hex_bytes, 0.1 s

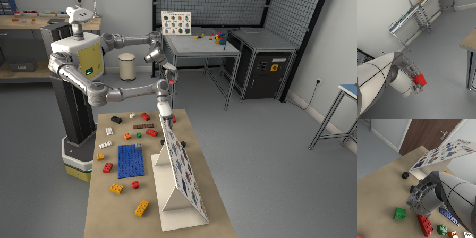R -8 819 1033, 1 100 0, 28 0 -96, 25, tips 15 30 134, 25 71 135, 7 71 135, -11 47 60. L 0 787 1541, 0 100 0, -100 0 -2, 25, tips 15 -30 134, 26 -71 135, 7 -71 135, -11 -47 60. Base. Camera 884, 4 59 80, 100 -7 0

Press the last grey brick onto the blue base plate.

7228B17F580480381AE5E800800800800800800800800800800800800800800800800800800E76800800800800800800800800800800800800800800800
